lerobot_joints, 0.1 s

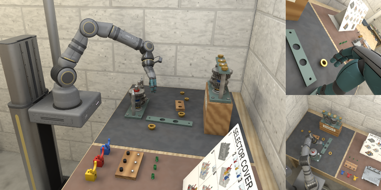R joints -49 28 -25 92 -27 69 107, 485 123 990, -1 0 -100, 35 -94 -1, 56, tips 12 5 105, 20 74 105, 6 74 105. Torso joints 555. Base. Camera 669 -1031 1478, -18 89 -41, 98 20 0
{"j1.pos": -49.2, "j2.pos": 28.3, "j3.pos": -24.9, "j4.pos": 91.9, "j5.pos": -26.6, "j6.pos": 69.1, "j7.pos": 107.1, "grip.pos": 70, "thumb_x.pos": 12.1, "thumb_y.pos": 5.1, "thumb_z.pos": 104.7, "index_x.pos": 20.2, "index_y.pos": 73.9, "index_z.pos": 105.2, "middle_x.pos": 5.5, "middle_y.pos": 73.7, "middle_z.pos": 105.3, "t1.pos": 554.9, "forward.pos": 0.0, "left.pos": 0.0, "turn_left.pos": 0.0}

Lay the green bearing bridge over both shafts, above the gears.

{"j1.pos": -40.7, "j2.pos": 43.6, "j3.pos": -25.2, "j4.pos": 75.1, "j5.pos": -19.6, "j6.pos": 73.0, "j7.pos": 108.6, "grip.pos": 70, "thumb_x.pos": 12.2, "thumb_y.pos": 4.8, "thumb_z.pos": 104.6, "index_x.pos": 20.1, "index_y.pos": 74.1, "index_z.pos": 105.2, "middle_x.pos": 5.5, "middle_y.pos": 74.0, "middle_z.pos": 105.4, "t1.pos": 554.9, "forward.pos": 0.0, "left.pos": 0.0, "turn_left.pos": 0.0}
